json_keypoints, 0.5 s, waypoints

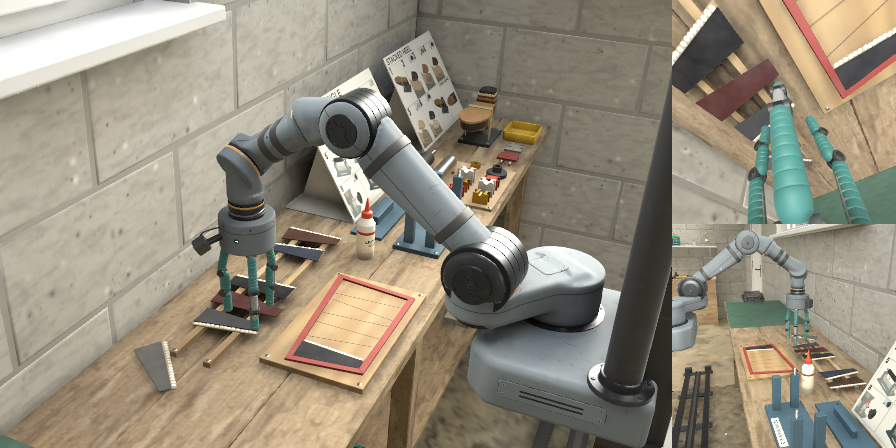R 586 73 57, -1 -2 -100, -99 -15 1, 75. Base. Camera -41 1135 855, 36 -82 -45, -91 -41 3
{"arm": {"points": [587.8, 75.8, 177.3, 633.4, 80.3, 56.7, 539.5, 66.4, 58.0]}, "base": [0.0, 0.0, 0.000]}

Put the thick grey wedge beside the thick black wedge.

{"arm": {"points": [630.4, 73.6, 173.9, 670.6, 43.6, 55.0, 588.7, 91.4, 53.1]}, "base": [0.0, -0.3, 0.000]}
